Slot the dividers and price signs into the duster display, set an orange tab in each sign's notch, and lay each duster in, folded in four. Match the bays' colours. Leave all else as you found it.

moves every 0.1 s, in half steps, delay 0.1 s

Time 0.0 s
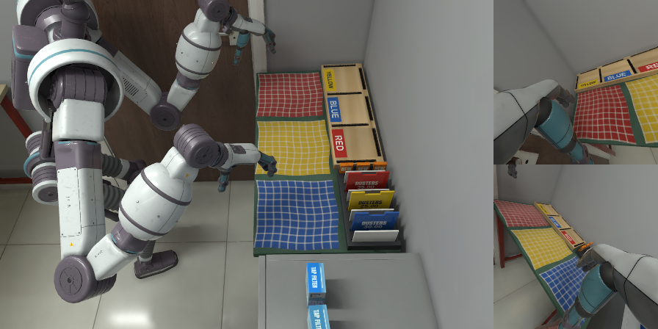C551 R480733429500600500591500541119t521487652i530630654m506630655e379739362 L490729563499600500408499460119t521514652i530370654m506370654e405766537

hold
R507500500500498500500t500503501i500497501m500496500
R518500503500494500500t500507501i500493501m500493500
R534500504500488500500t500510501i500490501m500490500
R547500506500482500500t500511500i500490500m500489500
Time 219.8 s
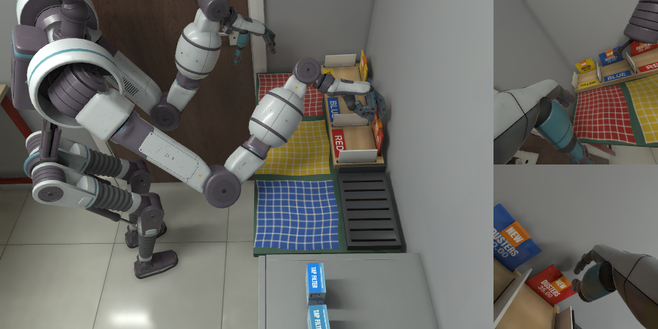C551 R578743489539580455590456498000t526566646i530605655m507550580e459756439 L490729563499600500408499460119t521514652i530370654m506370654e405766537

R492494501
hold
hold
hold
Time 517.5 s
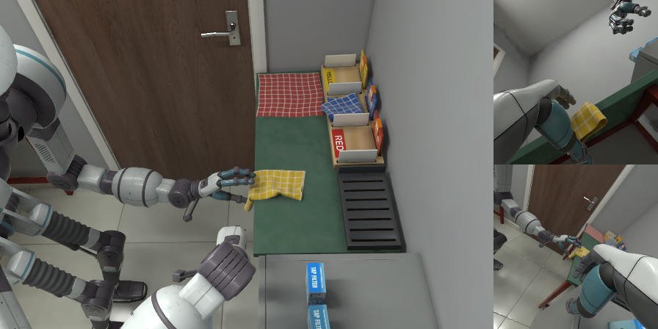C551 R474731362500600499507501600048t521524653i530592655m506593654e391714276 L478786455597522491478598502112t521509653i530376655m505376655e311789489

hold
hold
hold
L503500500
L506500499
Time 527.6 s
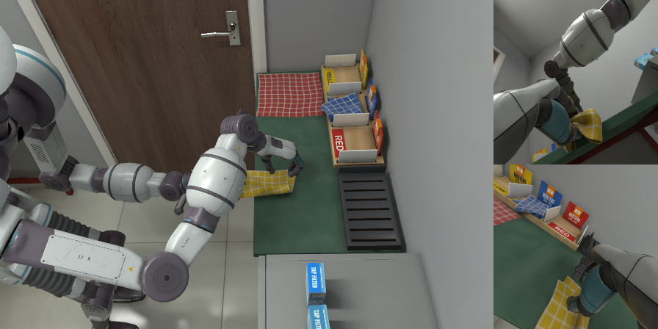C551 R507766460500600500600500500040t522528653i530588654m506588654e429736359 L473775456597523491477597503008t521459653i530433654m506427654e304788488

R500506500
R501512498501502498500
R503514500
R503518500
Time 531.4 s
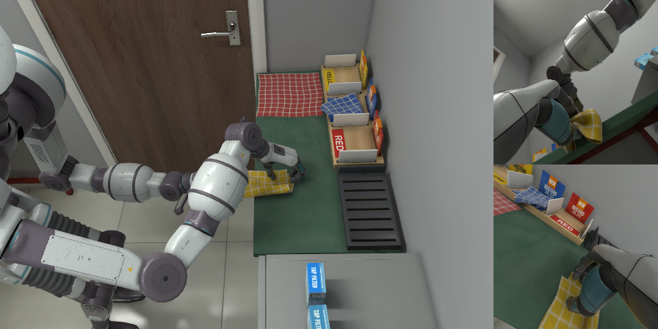C551 R508774460498600500600502500040t521527654i530588654m506588654e427739360 L473775456597523491478597503008t521459653i530433654m506427654e304788488

Ri501501501
hold
Rt499499500
hold
R500508500t500499499m499501500
Ri500502500
Rt500500499
hold
Rt500501500
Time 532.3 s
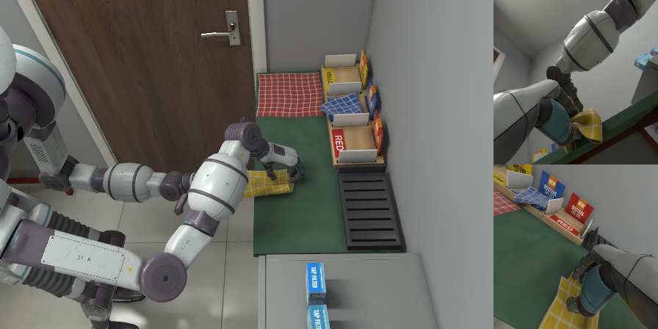C551 R508774460498600500600502500041t521527653i530588654m505588654e427739360 L473775456597523491478597503008t521459653i530433654m506427654e304788488

Ri501502500
R500508500500500500500
Rm501501500
Ri500502501
Ri500501500
Rt501504500i499498500m500499500
Rt501508499i499495499m500497500
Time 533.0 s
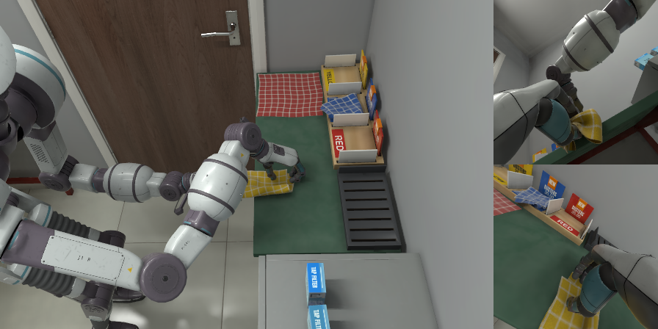C551 R508774460498600500600502500041t521527653i530589655m506588654e426740360 L473775456597523491478597503008t521459653i530433654m506427654e304788488

hold
hold
Rt500501500i500499500 Lt500501500i500499501
Ri500501500 L502500501498498499500t500510502i501489503m499490502
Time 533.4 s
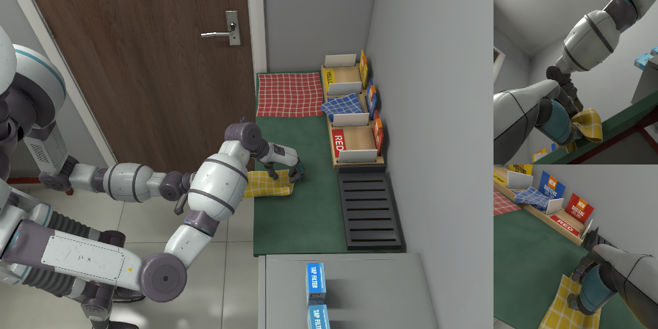C551 R508774460498600500600502500032t522534652i529585654m506587654e426739360 L473775456597523491477597503008t521459653i530433654m506427654e304788488

Rt500498500 L502498501t500526502i501469503m499476502
L502496501t500536500i500463501m500463500
L500494500t500529499i500466498m500473499
R498506499t500498501i500501501 L500496500t500517498m500482498
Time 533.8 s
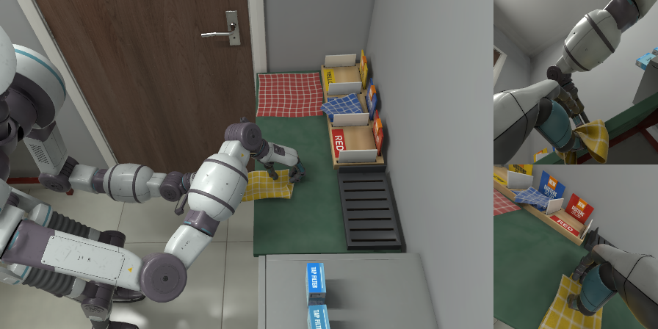C551 R509774460499600500600501500033t522533652i529585654m506587654e426739360 L473774456597522492478598502069t521488655i530399657m506398656e304788487

L500498500i500491498
R498508499t500498501 L499500502
L497502500
Lm500499500
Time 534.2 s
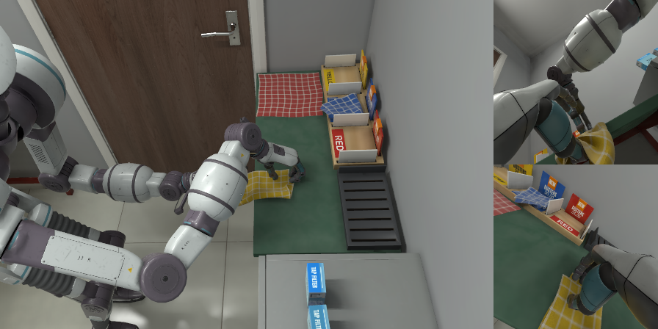C551 R508774460499600500600501500033t522533653i529586655m506587654e426740360 L473774456597522492478598502092t521498653i530386655m506386654e304788487

L497504500
L497506500
L496506499
L493506500
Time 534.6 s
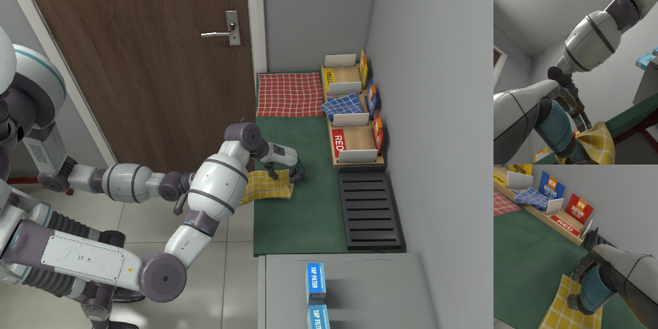C551 R508774460499600500600501500033t522533653i529586655m506587654e426740360 L472775456597522492478598502092t521499653i530386655m506386654e303788487

L492508501
L492510501
L493512500
L493510500
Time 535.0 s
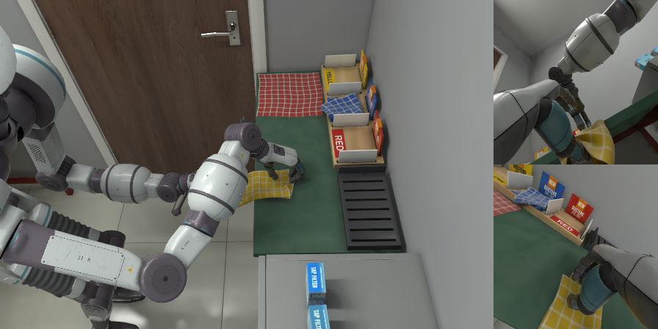C551 R508774460499600500600501500033t522533653i529586655m506587654e426740360 L470776456597522492478598502092t521499653i530386655m506386654e302787487

L492510501
L490510500
L491508499
L493508500
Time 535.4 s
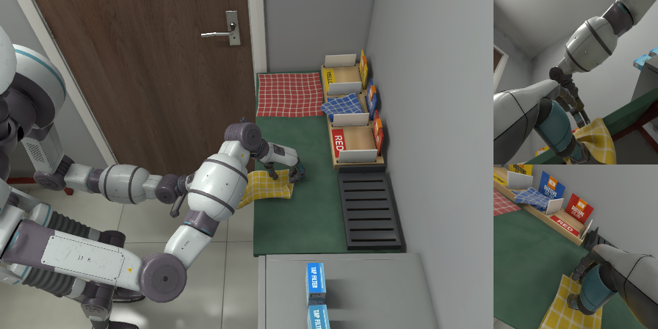C551 R508774460499600500600501500033t522533653i529586655m506587654e426740360 L468778456597522492478598502092t521499653i530386655m506386654e300787488

L494506501
L494506501
L494506501
L494506501
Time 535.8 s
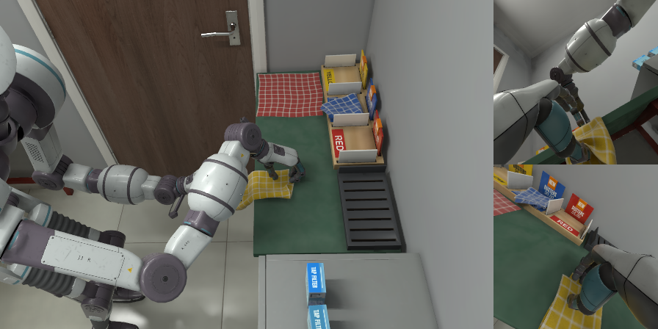C551 R508774460499600500600501500033t522533653i529586655m506587654e426740360 L467780456597522492478598502092t521499653i530386655m506386654e299786488

L497504500
hold
L500502500
hold
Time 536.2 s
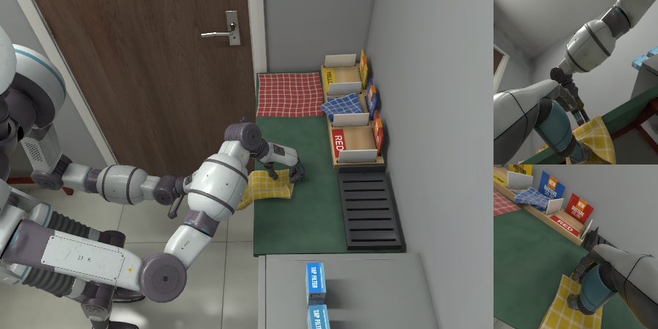C551 R508774460499600500600501500033t522533653i529586655m506587654e426740360 L466780456597522492478598502092t521499653i530386655m506386654e298786488

hold
hold
hold
hold
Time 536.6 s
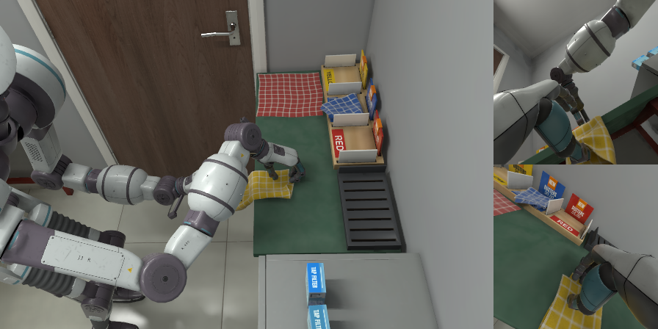C551 R508774460499600500600501500033t522533653i529586655m506587654e426740360 L466780456597522492478598502092t521499653i530386655m506386654e298786488

hold
hold
R504506498
R511508498
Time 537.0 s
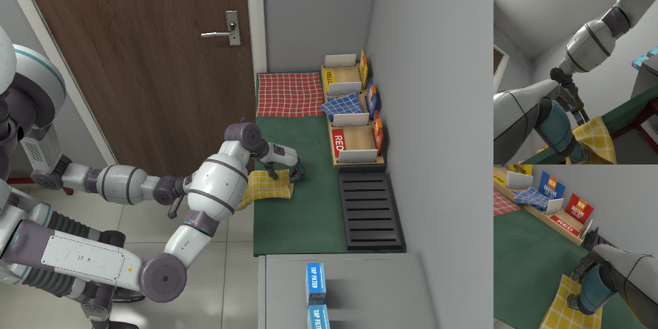C551 R508774460499600500600501500033t522533653i529586655m506587654e426740360 L466780456597522492478598502092t521499653i530386655m506386654e298786488

R516508499m500499500
R516508499
R517508497
R520508497
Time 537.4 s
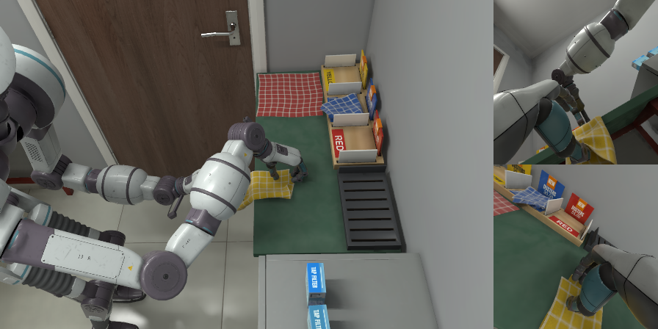C551 R511774460498600500600502500037t521527654i529584654m506585654e427739361 L466780456597522492478598502092t521499653i530386655m506386654e298786488

R518508498
R518508498
R518508498
R518508498
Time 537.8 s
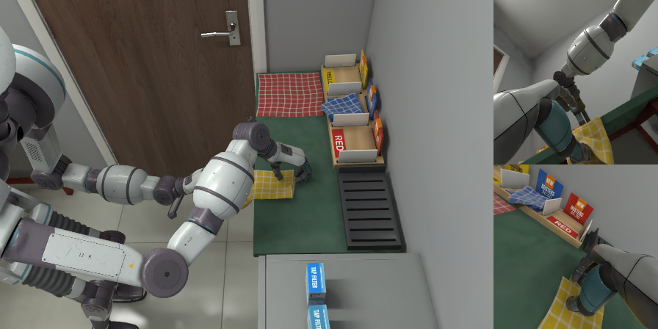C551 R514774460497600500600503500036t521527654i529583654m506585654e428738363 L466780456597522492478598502092t521499653i530386655m506386654e298786488

R518508498
R518508498
R518508498
R520508497
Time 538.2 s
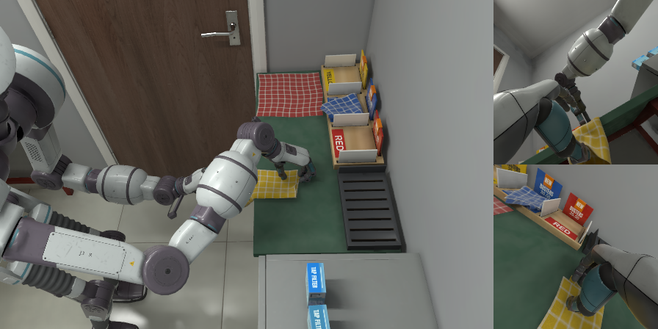C551 R517774460497600500600503500036t521527654i529582654m506585654e429737364 L466780456597522492478598502092t521499653i530386655m506386654e298786488

R520508497
R520508497
R518508498
R518508498
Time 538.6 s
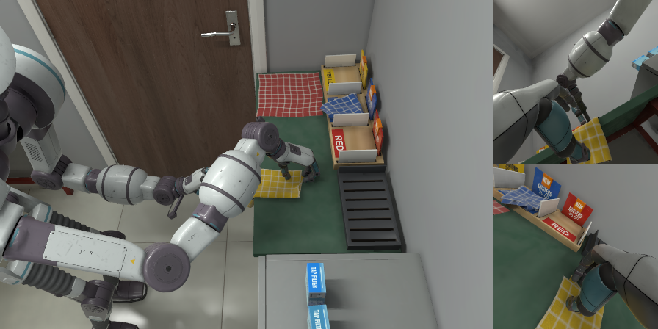C551 R521774459497600500600503500036t522527654i529582654m506585654e429736365 L466780456597522492478598502092t521499653i530386655m506386654e298786488

R518508498
R521508498
R521508498
R520508497
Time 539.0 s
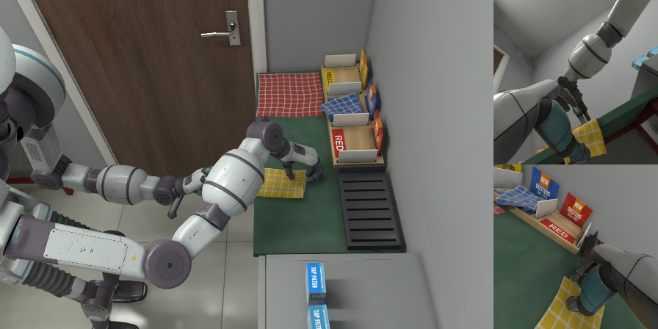C551 R524774459497600500600503500036t522527654i529582654m506585654e430734367 L466780456597522492478598502092t521499653i530386655m506386654e298786488

R514508498
hold
hold
hold
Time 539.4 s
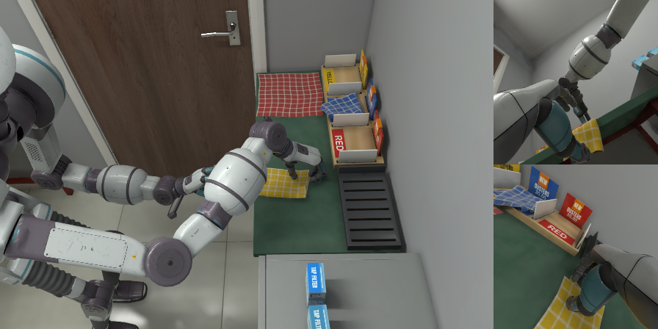C551 R526774459497600500600503500036t522527654i529582654m506585654e431733368 L466780456597522492478598502092t521499653i530386655m506386654e298786488

hold
hold
hold
hold
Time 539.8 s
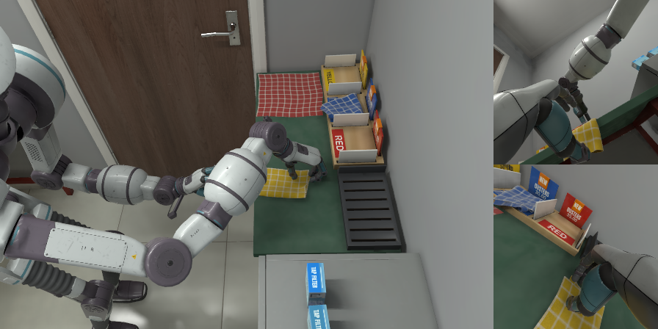C551 R526774459498600500600502500036t522527654i529582654m506585654e431733368 L466780456597522492478598502092t521499653i530386655m506386654e298786488

hold
hold
hold
hold
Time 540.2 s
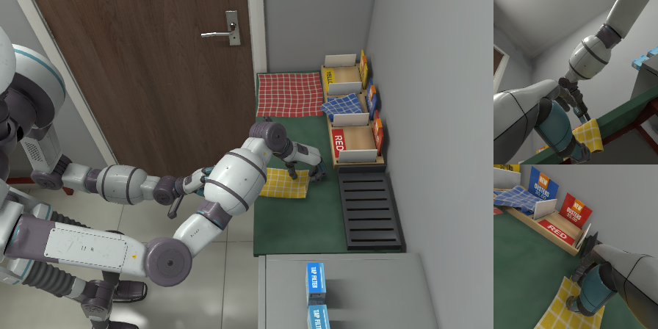C551 R526774459498600500600502500036t522527654i529582654m506585654e431733368 L466780456597522492478598502092t521499653i530386655m506386654e298786488

hold
hold
hold
hold
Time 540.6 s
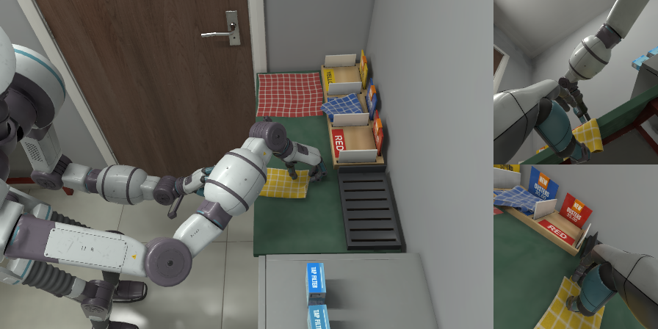C551 R526774459498600500600502500036t522527654i529582654m506585654e431733368 L466780456597522492478598502092t521499653i530386655m506386654e298786488

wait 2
R505508496
R510508497
R514508498
R516506499i500502500
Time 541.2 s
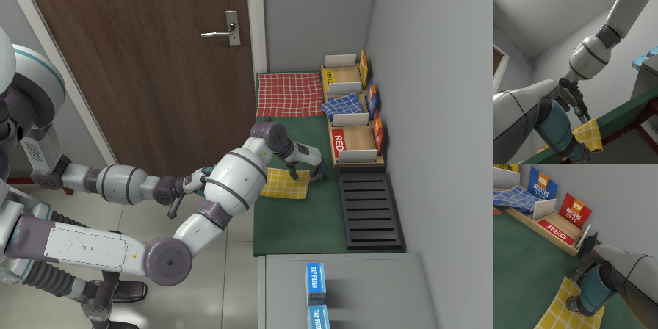C551 R527774459498600500600502500036t522527654i529584654m506585654e431733368 L466780456597522492478598502092t521499653i530386655m506386654e298786488

R516506499
R514508498t500502499i500503500m500502500
R514506498t500501499i500503500m500503500
R500502500500500500500
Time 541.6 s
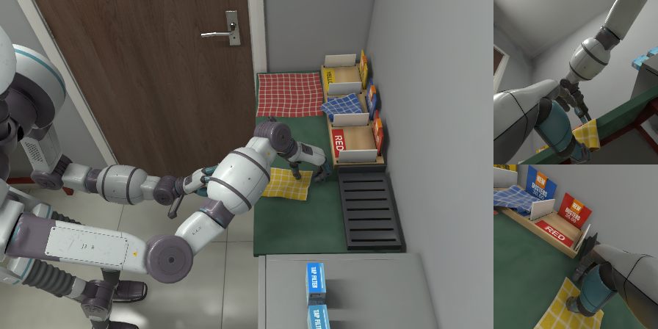C551 R529774459497600500600503500039t521526653i529586654m506586654e431732369 L466780456597522492478598502092t521499653i530386655m506386654e298786488

Ri501503501
Rt500501500
hold
Rt500500501i500501500
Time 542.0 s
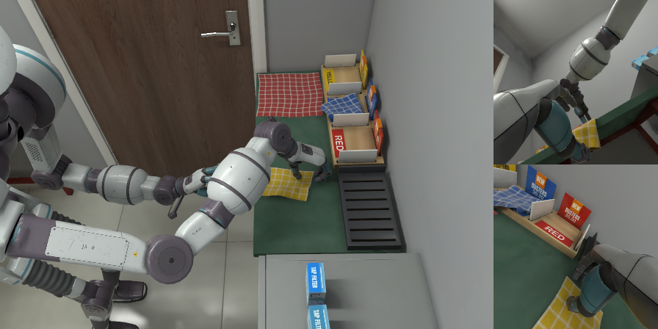C551 R529774459498600500600502499040t522528653i530588655m506588654e431732369 L466780456597522492478598502092t521499653i530386655m506386654e298786488

hold
hold
Rt500499500
hold
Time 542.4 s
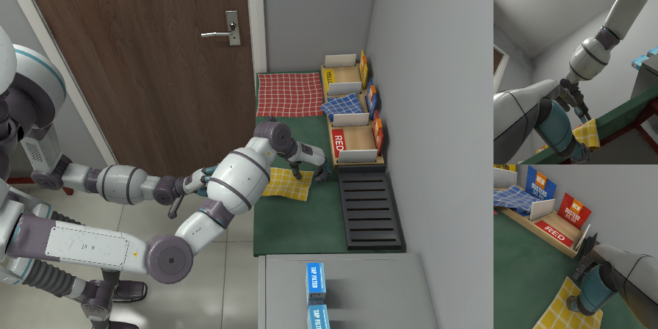C551 R529774459498600500600502499039t522529653i530589655m506588654e431732369 L466780456597522492478598502092t521499653i530386655m506386654e298786488

hold
hold
hold
hold
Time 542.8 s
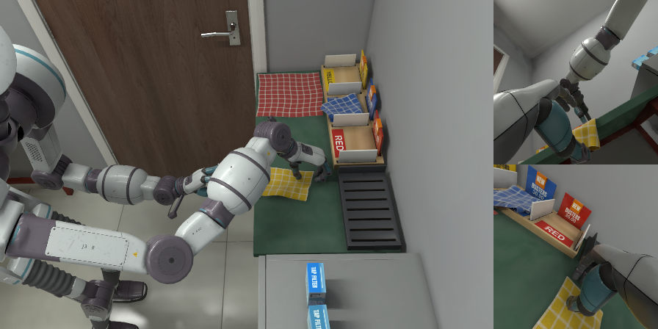C551 R529774459498600500600502500040t522528653i530588655m506588654e431732369 L466780456597522492478598502092t521499653i530386655m506386654e298786488

Rt500499500
hold
Rt500498500
hold
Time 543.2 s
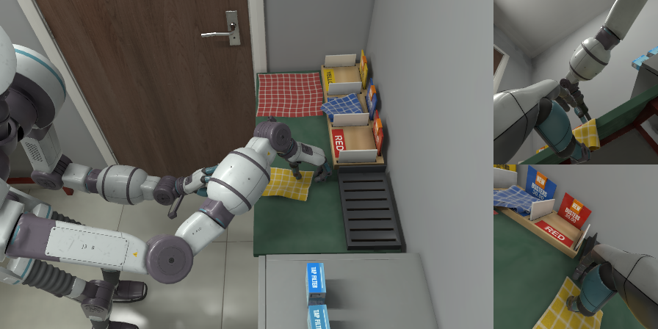C551 R529774459498600500600502499040t521528653i530589655m506588654e431732369 L466780456597522492478598502092t521499653i530386655m506386654e298786488

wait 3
Ri501500500
Rt499500500i500499500
Ri500499500
R499502502500500497500i499500500
R497502500499500492500
R497504500500500490500t500501500
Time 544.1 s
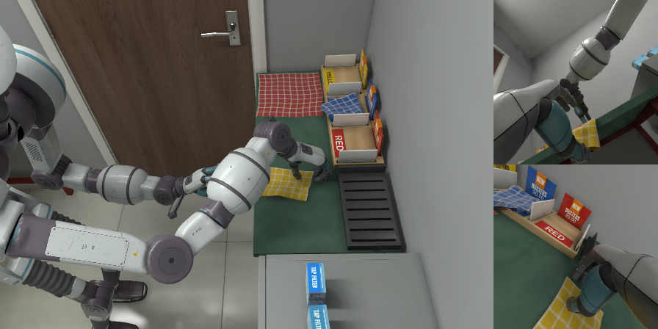C551 R529774459498600500600502499041t521527653i530588655m506588654e431733369 L466780456597522492478598502092t521499653i530386655m506386654e298786488

R498504499500500493500
Rt501501500i501500500
R501506498500500497500
hold
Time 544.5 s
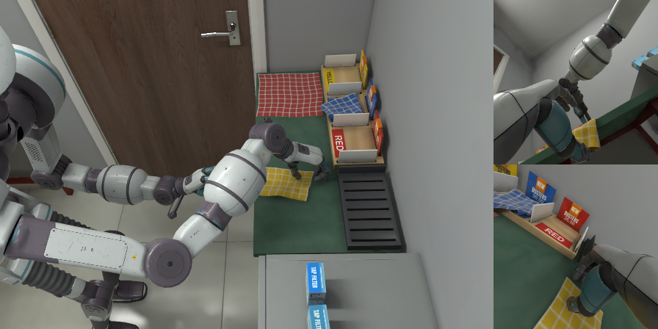C551 R529774459503600500600497500040t521527653i529588655m506588654e430734368 L466780456597522492478598502092t521499653i530386655m506386654e298786488

Rt501501500
R503506500
hold
Rt502501500
R501504498
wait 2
L503502502500502500500t500502500i500498500m500498500
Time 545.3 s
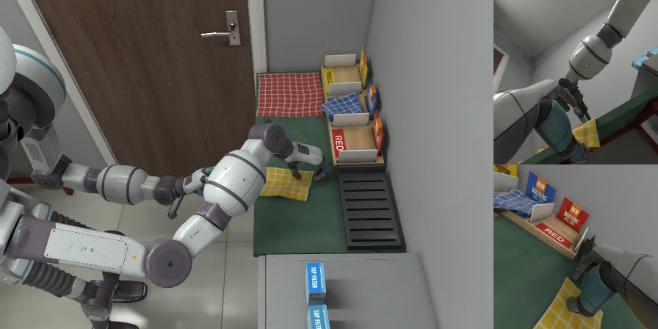C551 R529774459504600500600496500041t521527653i530588655m506588654e430734367 L466780456597522492478598502092t521499653i530386655m506386654e298786488

L509504504500504500500i500497500m500497500
Rt502502501 L514506508500506500500t500502500
L519508508500508500500
L522510511500510500500
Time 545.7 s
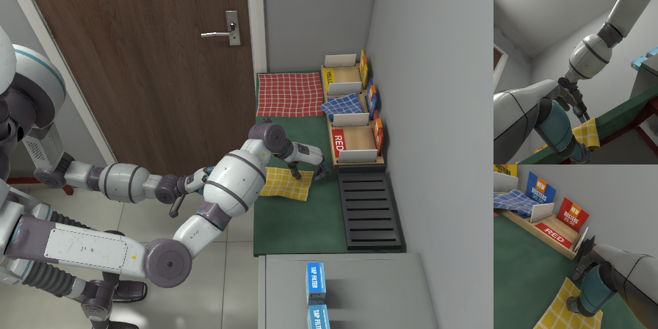C551 R529774459504600500600496500041t521527653i530588655m506588654e430734367 L468781457597522489478598502097t521501653i530383655m505383654e300786492

L525510510499510502500
L526510509500508503500
L527506504502506501500
Rt502502499 L528504502500504500500
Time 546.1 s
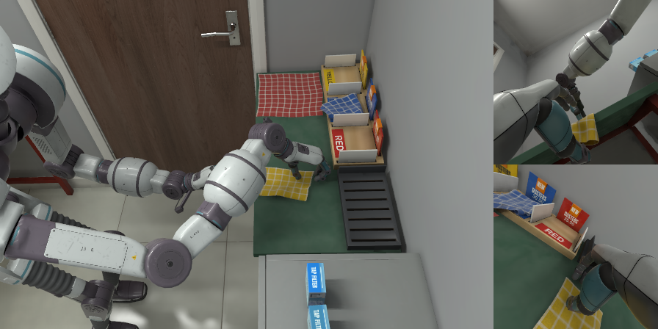C551 R529773459504600500600496500040t521528654i530588655m506588654e430734367 L472783459596522483478597504098t521501653i530383655m505383654e307786501

L527504500
R502504501 L530500496
L528502495
Rt501501500 L530500496
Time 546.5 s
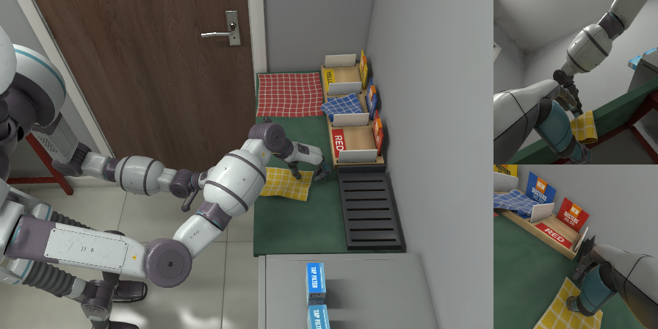C551 R529774459504600500600496500039t522528653i530588655m506588654e430734367 L478783459596522481478597504098t521501653i530383655m505383654e313787503

R501504498 L528502495
L525502496
Rt501500500 L522500496
L517500497
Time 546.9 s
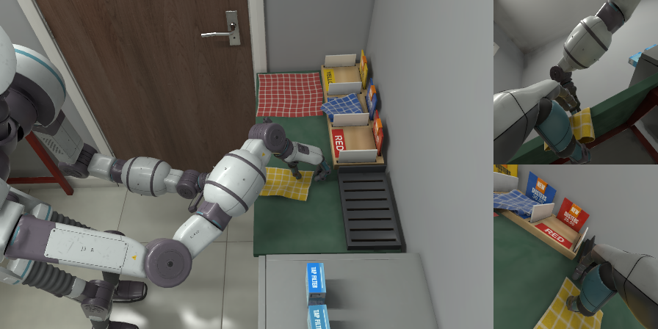C551 R529774459504600500600496500039t522528653i530588655m506588654e430734367 L484784458596522481478598504098t521501653i530383655m505383654e319788501

L512500496
hold
hold
hold
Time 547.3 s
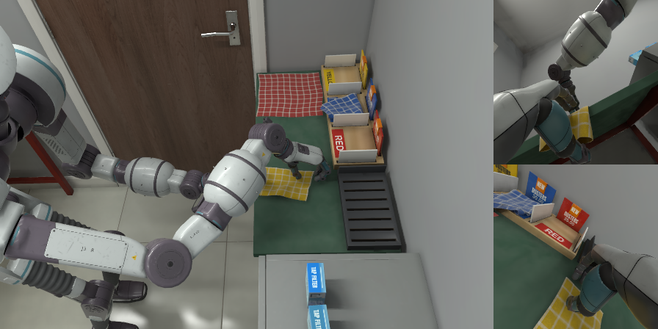C551 R529774459504600500600496500040t522528653i530588655m506588654e430734367 L487783457596522481478597504098t521501653i530383655m505383654e322789501

L501502506500502500500
Rt500499500 L501502513500504500500
L501502516500506500500
L501502513500506500500
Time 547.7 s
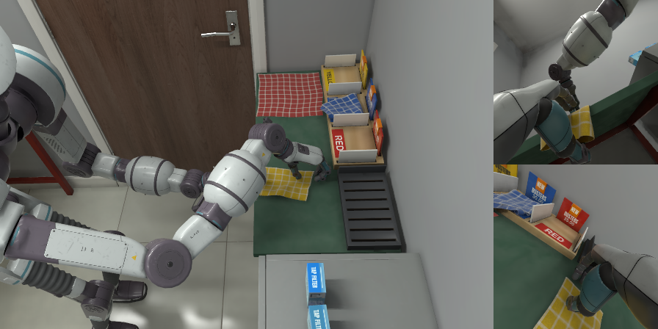C551 R529774459504600500600496500040t522528653i530588655m506588654e430734367 L487784458595522480478597504098t521501653i530383655m505383654e322788503

L501502513500506500500
L501502513
L501502508502502501500
Rt499500500
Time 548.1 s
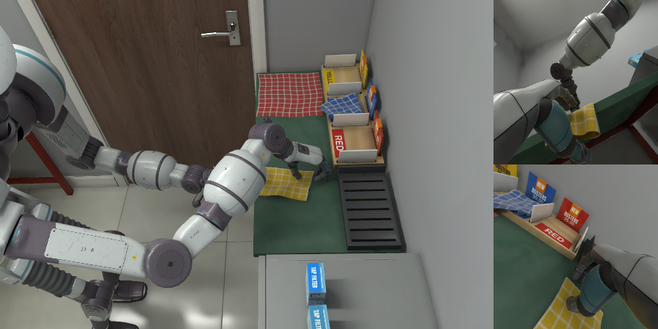C551 R529774459504600500600496500040t522528653i530588655m506588654e430734367 L487784461595522476478597505098t521501653i530383655m505383654e323786509

hold
L500500500
Lt500498500i500502500m500502500
Rt499499501 L500494500498500499500t500494500i500505500m500505500
L501488498t500491500i500508500m500509500
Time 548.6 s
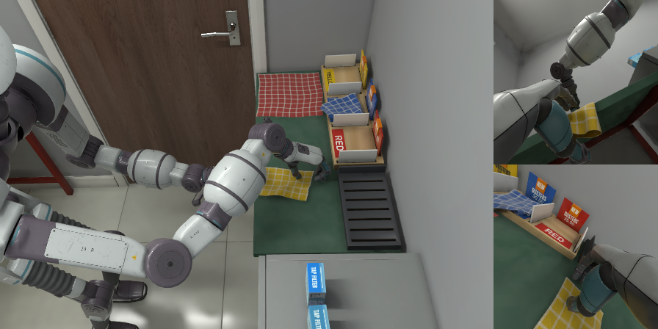C551 R529774459504600500600496500040t521528653i530588655m506588654e430734367 L487784461594523476478597506096t521500653i530384655m506384654e323786510

L501486498t500489500i500510500m500510500
L500486500t500489500i500511500m500511500
L496488502t500489500i500511500m500511500
L493488503t500490500i500511500m500511500
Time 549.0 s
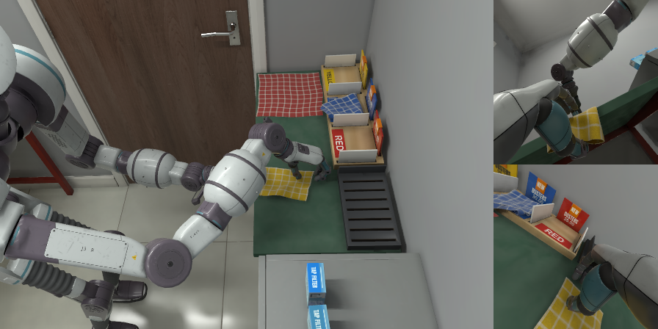C551 R529773459504600500600496499040t521528654i530588655m506588654e430734367 L487781461594522476478597505070t521488653i530397655m506396654e323786510

L493488503t500499500i500501500m500501500
L492488501t500493499i500505499m500502499
R501506498 L490488500t500501500i500502500m500502500
Rt499499499 L487488501t500497500i500504500m500505500
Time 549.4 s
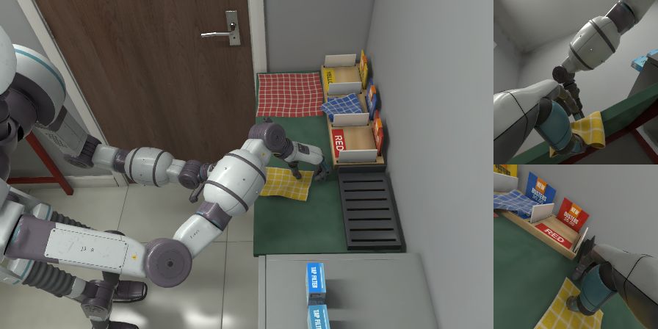C551 R529774459504600500600496499040t521528654i530588655m506588654e430734367 L485778462594522476478597505057t521480653i530404654m506402654e321786511

L486486502t500496500i500502500m500501500
R501504498t500498499 L486488502t500492500i500503500m501500500
L486490502t500493500i500503500m500501500
L486490502t500494500i500504500m500502500
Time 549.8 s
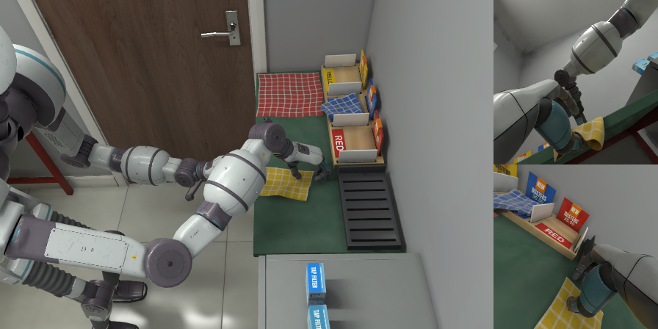C551 R529774459504600500600496499040t521527653i530588655m506588654e430734368 L482775462594522476478597505050t521476653i530407654m506405654e318786511

Rt499499501 L486490502t500502500i500499500
R500504500 L486490502
L487494501
L489496502
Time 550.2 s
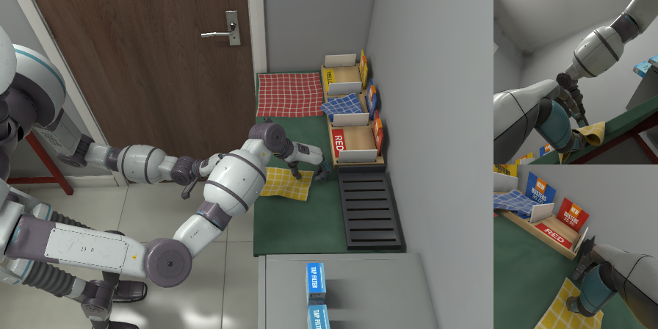C551 R529774459504600500600496499040t521527653i530588655m506588654e430734368 L479773462594522476478597505049t521476653i530407654m506407654e315785511

L492494501
L493494503
hold
L498500499
